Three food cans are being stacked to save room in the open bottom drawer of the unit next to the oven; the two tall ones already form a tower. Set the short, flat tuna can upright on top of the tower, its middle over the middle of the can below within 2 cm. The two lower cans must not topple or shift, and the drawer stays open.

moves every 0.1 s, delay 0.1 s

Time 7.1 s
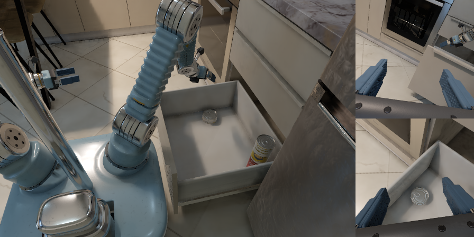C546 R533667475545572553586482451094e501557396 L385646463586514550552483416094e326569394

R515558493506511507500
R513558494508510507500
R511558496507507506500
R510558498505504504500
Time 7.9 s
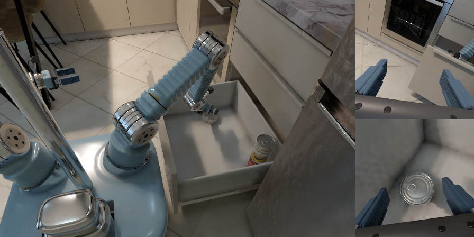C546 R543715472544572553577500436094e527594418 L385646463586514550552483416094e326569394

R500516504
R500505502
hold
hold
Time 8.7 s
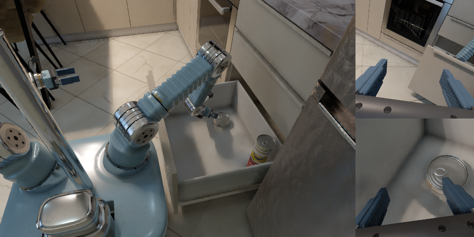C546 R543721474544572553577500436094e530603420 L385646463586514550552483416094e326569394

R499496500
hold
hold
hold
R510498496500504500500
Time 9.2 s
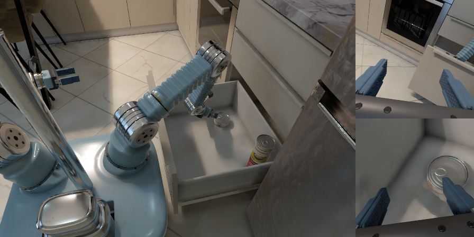C546 R543721474544572553577500436094e530602420 L385646463586514550552483416094e326569394

R521498492500508500500
R531499488501512500500
R535499486501514500500e511505488
R530500489500512500500e510506489
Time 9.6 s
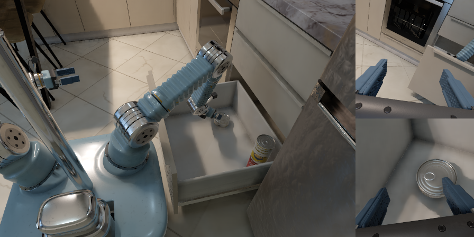C546 R550721471549572549570500429094e531602419 L385646463586514550552483416094e326569394

R522500492500508500500
R511500496500504499500
hold
hold
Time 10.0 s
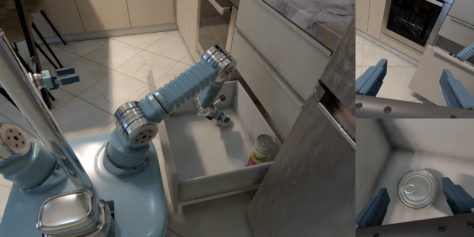C546 R560722467555572542560500420094e534604415 L385646463586514550552483416094e326569394

hold
R500499500
R501501501
R502503501
R502503501
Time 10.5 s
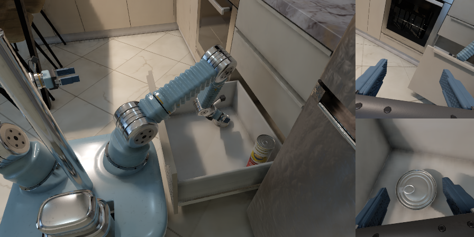C546 R560722467556572542560500420094e534605416 L385646463586514550552483416094e326569394

R501503501
R501504501
R502504501
R502503501
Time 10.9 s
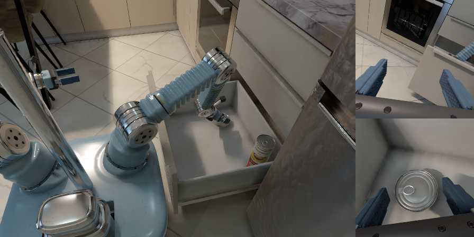C546 R561725468556572542560500420094e535607416 L385646463586514550552483416094e326569394

R502503501500500501500
R501504501
R501504501500500500500
R501503501
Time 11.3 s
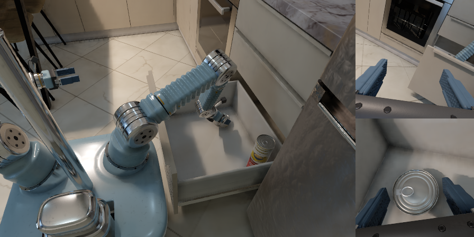C546 R562727469555572542560500420094e535609416 L385646463586514550552483416094e326569394

R502503501
R502503501
R502504501
R501504501
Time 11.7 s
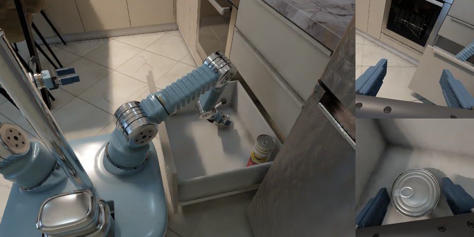C546 R563729469555572542560500420094e535612417 L385646463586514550552483416094e326569394

R501503501
R502503502
R502503501
hold
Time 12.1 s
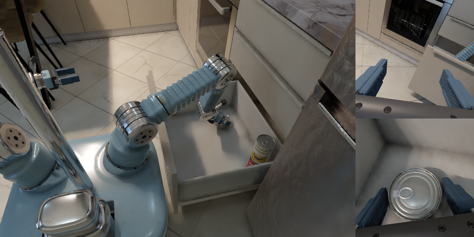C546 R563731470555572542560500420094e536614417 L385646463586514550552483416094e326569394

R500499500
R500498500500500500476
hold
hold
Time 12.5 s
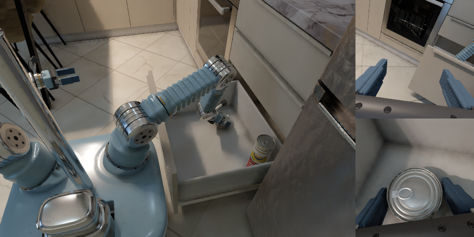C546 R564732470555572542560500420086e536615418 L385646463586514550552483416094e326569394

hold
hold
hold
R503489495500501500500
R506479489501502500500
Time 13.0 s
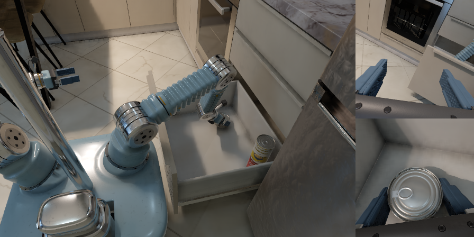C546 R564732470555572542560500420084e536615418 L385646463586514550552483416094e326569394

R510466481502504499500
R513458475502506499500
R516450469502509499500
R515447466502511499500
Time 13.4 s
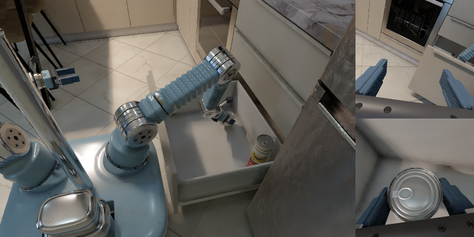C546 R568718461559571539554501416084e536603411 L385646463586514550552483416094e326569394

R514446464502513499500
R514446462502514499500
R513448459502515500500
R511449456501516501500
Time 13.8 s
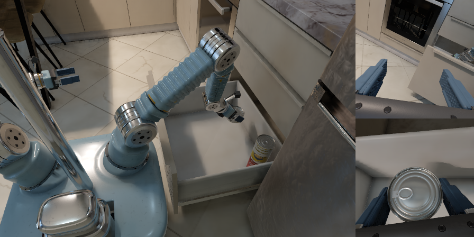C546 R574696446566569530538504408084e530583401 L385646463586514550552483416094e326569394

R510452454500516501500
R510455451500516501500
R510462447499515501500
R511467442498514501500
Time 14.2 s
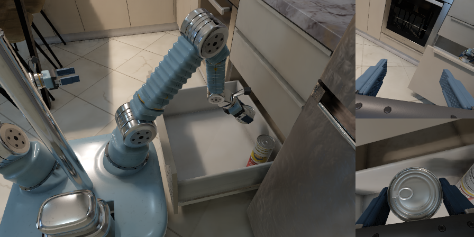C546 R578678426570570515517504402084e517566391 L385646463586514550552483416094e326569394

R514477439498513501500
R517486439498512501500
R520496447498509501500
R520502458498506501500
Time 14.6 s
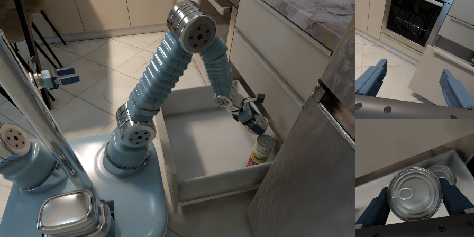C546 R584670402570572501499502400084e508558384 L385646463586514550552483416094e326569394

R518505472
R514504482499502500500
R508501492
hold
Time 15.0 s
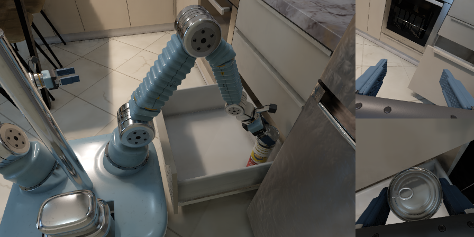C546 R590673391569572496495500400084e511560383 L385646463586514550552483416094e326569394

hold
R499498500
R499499499
R500501499
R500503499
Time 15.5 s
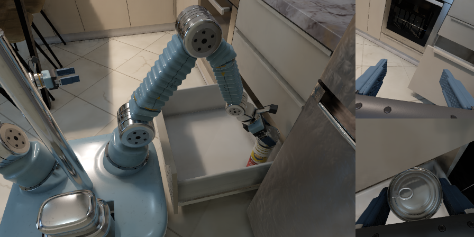C546 R591673391569572496495500400084e512561383 L385646463586514550552483416094e326569394

R500503500
R499503500
R499504500
R499504499
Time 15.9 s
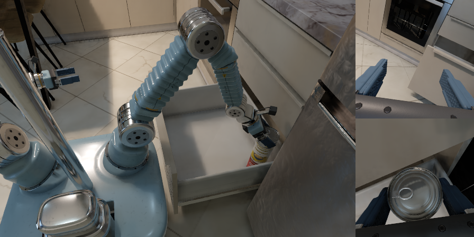C546 R591675391569572496495500400084e514562383 L385646463586514550552483416094e326569394

R500504499
R500504499
R500504500
R500498499
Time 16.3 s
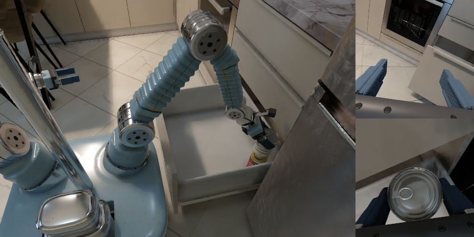C546 R591677391569572496495500400084e516563383 L385646463586514550552483416094e326569394

hold
hold
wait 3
R499498500500500500510
hold
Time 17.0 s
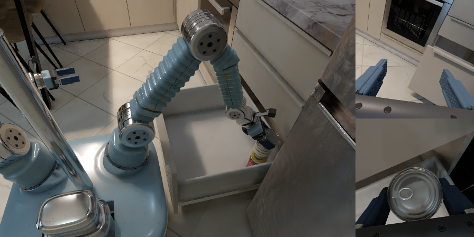C546 R591677391569572496495500400084e516563383 L385646463586514550552483416094e326569394

hold
hold
R499498499
R494493499
R488485500
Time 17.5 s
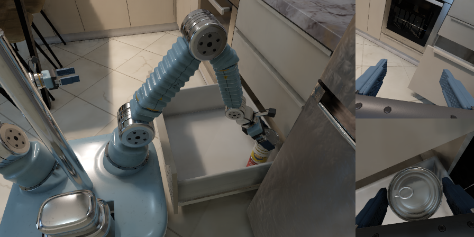C546 R590677391569572496495500400094e515563383 L385646463586514550552483416094e326569394

R480475501
R475468501
R473463500
R473460500
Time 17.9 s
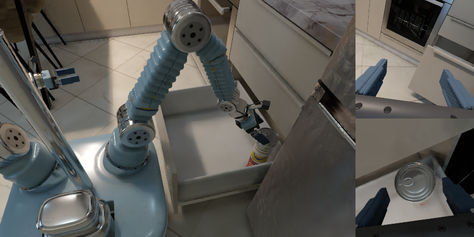C546 R582667391569572496495500400094e505556381 L385646463586514550552483416094e326569394

R475459500
R479461500
R485467500e457490500
R489473500e465494506
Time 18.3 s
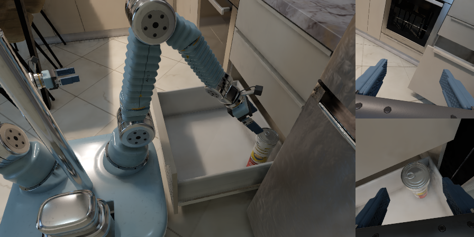C546 R572651392569572496495500400094e484548377 L385646463586514550552483416094e326569394

R494484500e479497506
R498493500e493499503
Re499500501
hold
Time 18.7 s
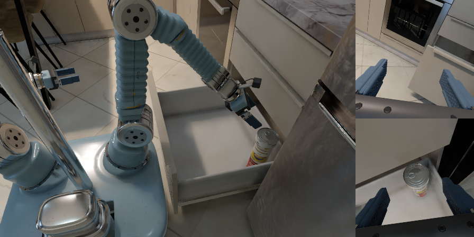C546 R570645392569572496495500400094e475547378 L385646463586514550552483416094e326569394

hold
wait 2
R500500499
hold
hold
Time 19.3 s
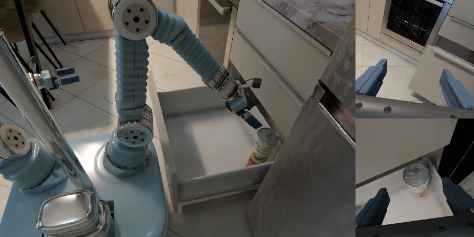C546 R570646392569572496495500400094e475547378 L385646463586514550552483416094e326569394

hold
hold
hold
hold
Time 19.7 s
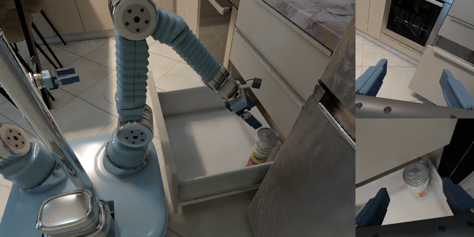C546 R570646392569572496495500400094e475547378 L385646463586514550552483416094e326569394

hold
hold
hold
hold
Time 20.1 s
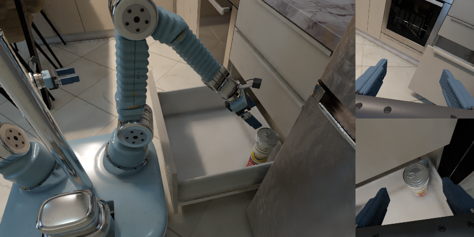C546 R570646392569572496495500400094e475547378 L385646463586514550552483416094e326569394

done
